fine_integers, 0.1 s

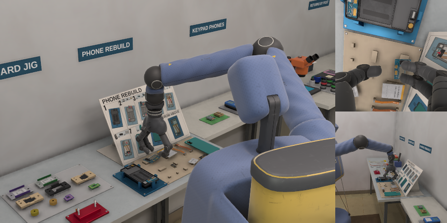R 793 11 53, -1 0 -100, 86 51 -1, 39, tips 0 -32 159, 15 30 160, -15 30 160. Base. Camera -699 555 935, 85 -34 -40, -37 -93 1
79344,1126,5250,-15500,-27192,61,3930,0,-3153,15873,1517,3018,16035,-1517,3036,16016,0,0,0

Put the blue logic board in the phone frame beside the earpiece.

82793,-87,3873,-15113,-27480,-17,3887,0,-3144,15876,1517,3061,16056,-1517,2957,16023,-1,3,-1
